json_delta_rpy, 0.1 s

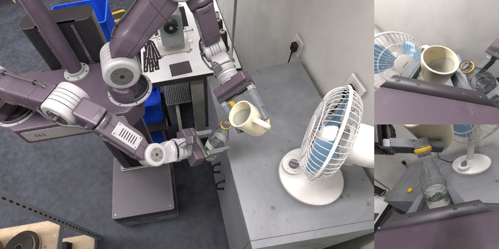R 227 460 121, -29 83 -48, 96 28 -9, 57. L 252 543 244, 90 25 -36, -7 -72 -69, 78. Camera 625 354 855, -55 0 -83, 14 99 -9

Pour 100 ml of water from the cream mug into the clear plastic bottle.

{"right": {"grip": 0.47}, "left": {"position": {"x": -0.4, "y": -0.5, "z": 3.5}, "rotation": {"roll": 4.0, "pitch": -0.6, "yaw": 0.2}, "grip": 0.61}}
